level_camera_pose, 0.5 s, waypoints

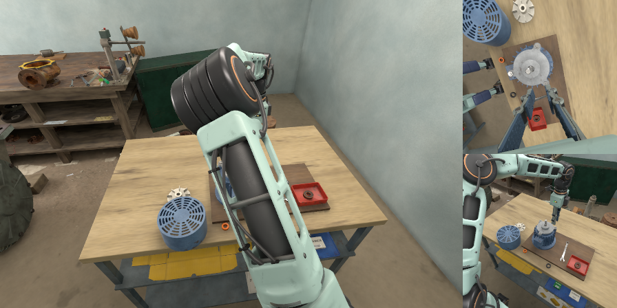R 72 472 596, 1 100 -1, -15 1 99, 28. Base. Head -7 40. Camera 710, 0 65 76, 100 0 0
R518618399501600499485501599028 B500500500 E500500

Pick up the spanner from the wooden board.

R540637398501600499409501541028
